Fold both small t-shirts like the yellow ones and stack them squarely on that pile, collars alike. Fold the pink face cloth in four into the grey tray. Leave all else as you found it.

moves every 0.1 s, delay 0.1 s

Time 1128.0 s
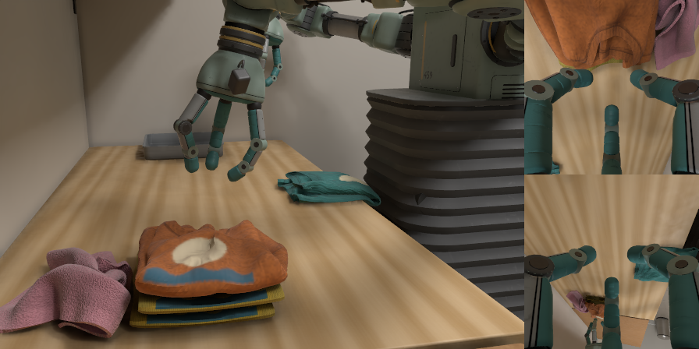C513 R497512553483596476590505457039t500473646i524514646m476514646e534472630 L482533412475596493423475442047t500531646i527484647m473484646e563475389

L510487547496508510500t500504500i503498500m497498500
L510489550496508510500
L510490551496508510500t500504500i503498500m497498500
L510492550496508510500
L510494549496508510500t500504500i504498500m496498500
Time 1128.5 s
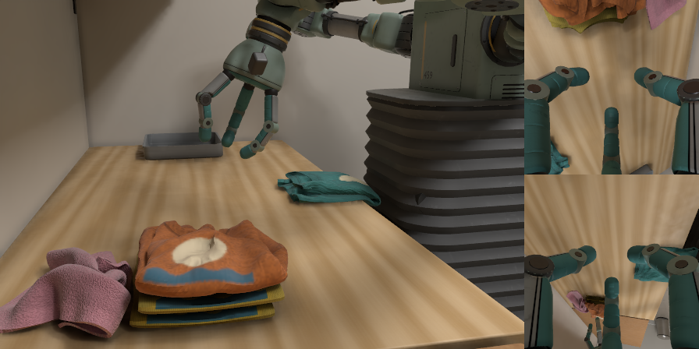C513 R497512553483596476590505457039t500473646i524514646m476514646e534472630 L486528432460591491421461453056t500536647i531482647m469482647e562473390

L510496547495508511500
L510498545495507512500t500504500i504498500m496498500
L509499543494506512500
L509500542494505512500t500503500i503498500m497498500
L509500542493504512500
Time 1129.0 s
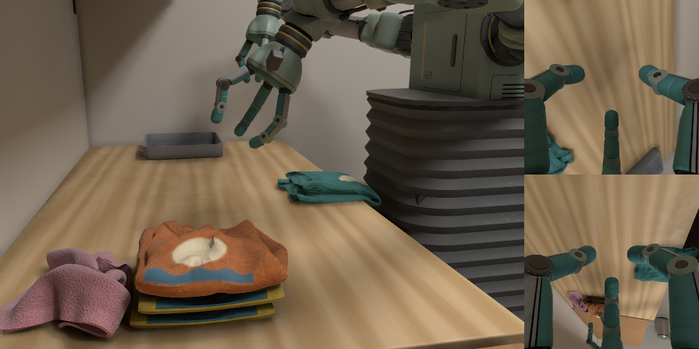C513 R497512553483596476590505457039t500473646i524514646m476514646e534472630 L490527453443581489425443465067t500542647i536479647m464479646e555471397

L509500542493504513500t500504500i503498500m497498500e473491532
L509500541493504513500t500503500
L508500540494504512500t500504500i503498500m496498500e473484541
L508501539494504511500e475469550
L507502538495503510500t500503500i503498500m497498500e478451563
